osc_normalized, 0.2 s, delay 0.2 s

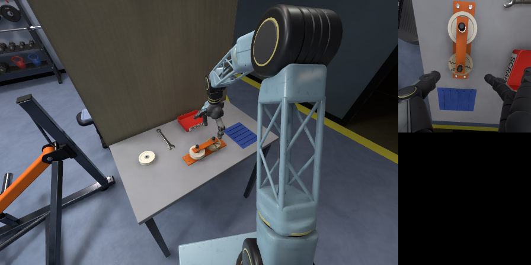R 712 11 149, -1 0 -100, 90 44 -1, 102, tips 0 -68 176, 30 125 157, 0 57 178, -30 125 157. Camera 22 191 789, 72 -11 -69, -15 -99 0

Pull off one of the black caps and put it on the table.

[0.000, 0.000, 0.000, 0.000, 0.000, 0.000, 0.07, 0.000, 0.030, 0.000, 0.000, 0.000, 0.000, 0.000, -0.045, -0.064, 0.000, 0.000, 0.000]
